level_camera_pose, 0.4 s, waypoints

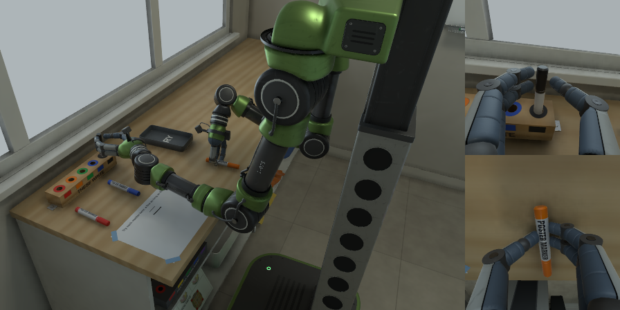R -26 806 1113, 0 100 0, 32 0 95, 9, tips 0 -12 143, 12 14 146, -12 14 146. L -409 706 1076, -91 0 41, 41 -2 91, 22, tips 0 19 144, 12 -20 147, -12 -20 147. Base. Camera 1583, 2 57 82, 100 -4 0
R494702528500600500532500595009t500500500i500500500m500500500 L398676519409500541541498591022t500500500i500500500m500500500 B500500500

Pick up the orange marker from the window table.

R485693519485599500526504596000t500538471i500464478m500464478 L408676505412485546540532586027t500503500i500498500m500498500
